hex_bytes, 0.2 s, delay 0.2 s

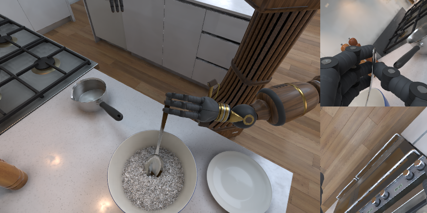R -219 403 1000, 0 100 0, 20 0 -98, 126, tips 0 -75 145, 23 74 147, 0 74 147, -23 74 147. L 38 418 338, -99 -14 10, -3 75 66, 0, tips 0 7 143, 23 -7 146, 0 -6 146, -23 -7 147. Camera 598, 2 79 61, 100 -2 0

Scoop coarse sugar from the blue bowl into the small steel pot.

8007FF80080080080000080080080080080080080080080080080080077184B7F77F08158A8FFF800800800800800800800800800800800800
